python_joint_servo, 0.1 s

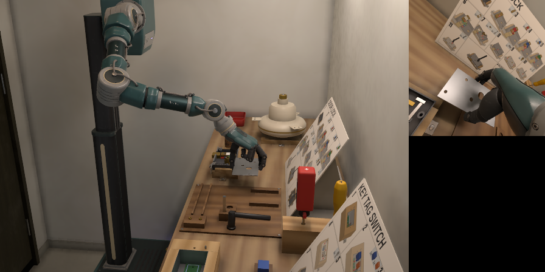R joints 12 60 -29 90 45 -40 22, 527 -386 73, 2 -1 -100, 100 1 2, 78, tips 15 1 125, 24 94 126, 7 94 125, -10 42 57, -22 41 52. Torso joints 890. Base. Camera 611 -1783 693, -15 93 -35, 99 15 -2
arm.servo_j([0.207, 1.049, -0.510, 1.568, 0.793, -0.701, 0.381])
arm.gripper.move(0.078)
arm.move_thumb(0.015, 0.001, 0.125)
arm.move_index(0.024, 0.094, 0.126)
arm.move_middle(0.007, 0.094, 0.125)
arm.move_ring(-0.010, 0.042, 0.057)
arm.move_little(-0.022, 0.041, 0.052)
torso.move(0.890)
base.move(0.000, 0.000, 0.000)

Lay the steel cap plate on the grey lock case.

arm.servo_j([0.092, 1.055, -0.467, 1.772, 0.629, -0.780, 0.582])
arm.gripper.move(0.063)
arm.move_thumb(0.016, 0.018, 0.125)
arm.move_index(0.023, 0.087, 0.127)
arm.move_middle(0.007, 0.085, 0.124)
arm.move_ring(-0.010, 0.042, 0.056)
arm.move_little(-0.021, 0.041, 0.051)
